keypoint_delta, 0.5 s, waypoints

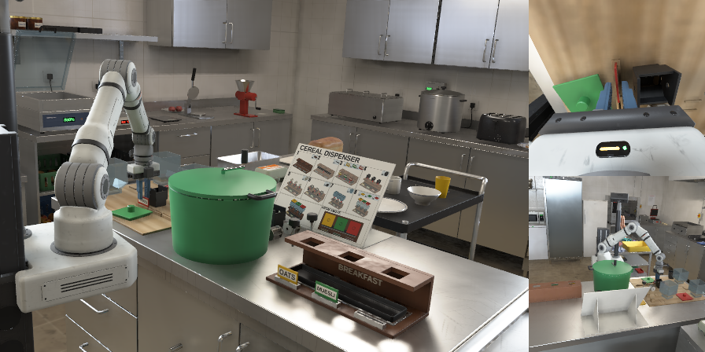R -418 584 1915, 0 100 -1, 71 1 71, 18. Base. Camera 641, 1 25 97, 100 -5 0

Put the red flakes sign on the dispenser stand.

R500509500512499512488499486 B500500500
